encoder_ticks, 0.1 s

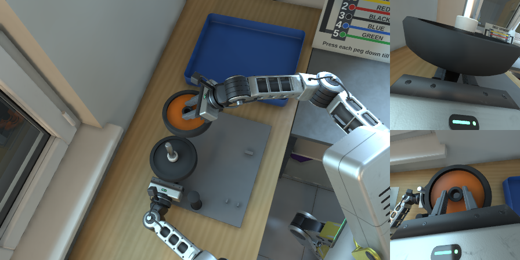R joints 87 25 -63 79 -116 73 25, 637 -71 287, 63 32 -71, 44 -90 -1, 35. L joints 52 9 -26 30 -59 69 -102, 632 46 81, 29 -96 1, -96 -29 0, 32. Torso joints 327. Base. Camera 242 287 1246, 32 -30 -90, -81 -58 -9
3043,2330,1328,2947,725,2883,2331,35,2638,2149,1755,2392,1374,2834,888,32,327,0,0,2048

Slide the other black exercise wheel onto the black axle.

3077,2247,1319,2896,717,2891,2343,0,2639,2148,1755,2388,1373,2833,885,0,327,0,0,2048
